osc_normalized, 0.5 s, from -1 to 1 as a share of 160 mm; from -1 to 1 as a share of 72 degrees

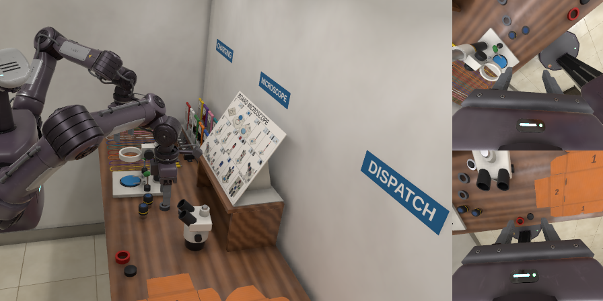R 484 -128 291, 1 1 -100, -6 -100 -1, 57. L 395 198 337, 0 0 -100, -71 -70 0, 64. Base. Camera 283 -1077 942, 33 83 -45, 94 -31 11

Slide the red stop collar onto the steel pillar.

[-0.161, -0.244, -0.296, -0.002, 0.001, -0.080, -0.03, -0.033, -0.316, -0.336, 0.001, 0.002, -0.028, -0.17, 0.000, 0.000, 0.000]
